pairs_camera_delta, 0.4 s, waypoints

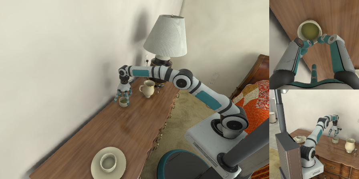R -92 60 1037, -7 78 62, -19 60 -78, 118, tips 0 -16 147, 27 -9 147, 54 75 146, -54 75 146, -27 -9 146. Camera 803, 7 -79 -62

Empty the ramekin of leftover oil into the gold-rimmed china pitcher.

position x=-3 y=+5 z=+33 rotation rx=+0.2 ry=+0.1 rz=+0.2 grip=+1 thumb thumb_x=+0 thumb_y=+0 thumb_z=+0 index index_x=+1 index_y=+0 index_z=+0 middle middle_x=+0 middle_y=+0 middle_z=+0 ring ring_x=+0 ring_y=+0 ring_z=+0 little little_x=+0 little_y=+0 little_z=+0
